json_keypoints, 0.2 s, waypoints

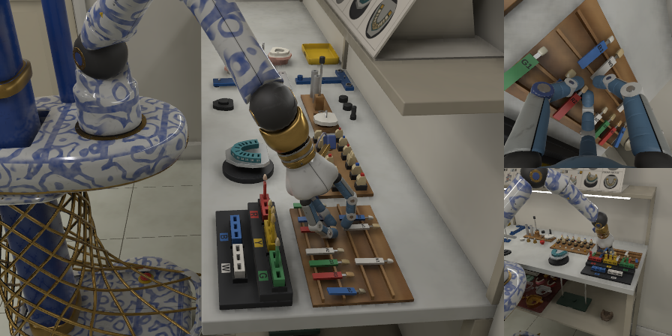R 498 -385 24, 45 -6 -89, 33 -91 23, 15, tips 0 -15 146, 14 8 147, -13 7 146. Base. Camera 285 -1126 596, 8 85 -52, 100 -8 0
{"arm": {"points": [443.3, -377.2, 131.1, 492.0, -368.9, 20.4, 503.5, -400.6, 28.5], "thumb": [0.0, -14.9, 146.2], "index": [14.0, 8.3, 146.9], "middle": [-12.8, 7.4, 146.4]}, "base": [0.0, 0.0, 0.000]}

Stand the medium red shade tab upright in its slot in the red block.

{"arm": {"points": [444.0, -377.5, 129.3, 492.4, -369.2, 18.5, 503.9, -400.7, 26.5], "thumb": [0.0, -14.6, 146.0], "index": [12.4, 7.2, 146.4], "middle": [-11.9, 7.0, 146.4]}}
